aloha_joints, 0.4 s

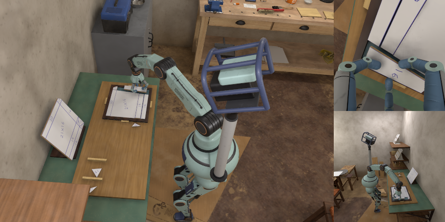R joints 48 61 59 1 60 -45, 408 -490 50, -9 1 -100, 99 -6 -9, 44, tips 0 -28 133, 27 14 133, -27 14 133. Torso joints 305. Base. Camera 239 896 1443, -2 -65 -76, -100 -4 6
[0.834, 1.061, 1.030, 0.014, 1.049, -0.781, 0.31, 0.000, -0.028, 0.133, 0.027, 0.014, 0.133, -0.027, 0.014, 0.133, 0.305, 0.000, 0.000, 0.000]

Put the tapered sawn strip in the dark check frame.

[0.836, 1.079, 1.020, 0.024, 1.037, -0.798, 0.20, 0.000, -0.028, 0.133, 0.010, 0.011, 0.125, -0.010, 0.012, 0.125, 0.305, 0.000, 0.000, 0.000]
